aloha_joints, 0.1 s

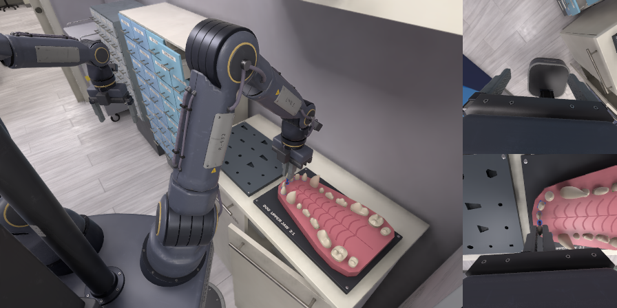R joints -17 17 -61 110 0 48 4, 328 -440 858, 0 0 -100, -72 -70 0, 9. L joints -22 24 -5 93 -18 70 25, 456 134 955, 0 0 -100, 0 -100 0, 110. Torso joints 427. Base. Camera -257 -352 1454, 74 11 -66, 11 -99 -4
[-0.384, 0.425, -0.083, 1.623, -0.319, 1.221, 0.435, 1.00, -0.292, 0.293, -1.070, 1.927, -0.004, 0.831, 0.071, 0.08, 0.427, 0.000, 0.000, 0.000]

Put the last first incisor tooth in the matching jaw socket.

[-0.384, 0.424, -0.083, 1.624, -0.319, 1.220, 0.436, 1.00, -0.273, 0.306, -1.057, 1.933, 0.009, 0.813, 0.059, 0.00, 0.427, 0.000, 0.000, 0.000]
